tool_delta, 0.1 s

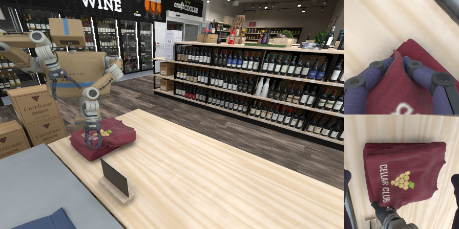R -626 327 947, 15 97 18, 60 -24 77, 126, tips 0 -74 146, 0 74 147. L -430 585 749, 7 92 -40, -99 0 -17, 1, tips 0 5 147, 0 -13 148. Base. Camera 1469, 1 44 90, 100 -3 0

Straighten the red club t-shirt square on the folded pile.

R500500500i500500500 L504505502500500500499t500483491i500524489 B500500500
